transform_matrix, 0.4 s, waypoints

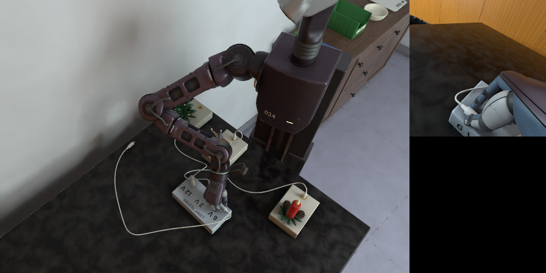R 345 -60 1053, 2 33 -94, 100 -4 0, 4, tips 13 24 106, 14 46 106, 5 37 62, -8 34 55, -18 33 49. Base. Camera 735 93 2071, -50 -28 -82, -50 87 0
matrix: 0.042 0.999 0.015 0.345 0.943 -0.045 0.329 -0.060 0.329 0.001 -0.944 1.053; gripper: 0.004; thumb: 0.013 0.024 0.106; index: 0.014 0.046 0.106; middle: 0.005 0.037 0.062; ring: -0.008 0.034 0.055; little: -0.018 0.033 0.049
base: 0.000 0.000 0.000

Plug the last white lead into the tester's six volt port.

matrix: 0.007 0.999 0.037 0.364 0.940 -0.019 0.342 -0.075 0.342 0.033 -0.939 1.071; gripper: 0.000; thumb: 0.014 0.040 0.101; index: 0.016 0.034 0.101; middle: 0.005 0.037 0.058; ring: -0.008 0.034 0.051; little: -0.017 0.033 0.046
